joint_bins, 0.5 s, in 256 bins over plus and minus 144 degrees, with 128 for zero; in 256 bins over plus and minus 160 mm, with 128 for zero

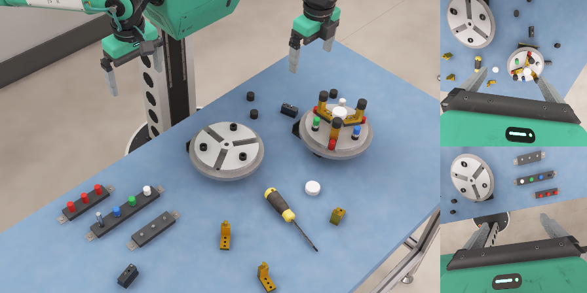R joints 7 115 14 120 123 -95 33, 392 -425 338, 0 0 -100, 0 -100 0, 110. L joints 111 8 -89 79 -70 98 -108, 579 -54 314, -1 0 -100, 0 100 0, 110. Torso joints 617. Base. Camera 1193 -871 1116, -50 43 -75, 66 75 0

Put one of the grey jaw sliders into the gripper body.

128 128 128 128 128 128 128 255 128 128 128 128 128 128 128 255 128 128 128 128
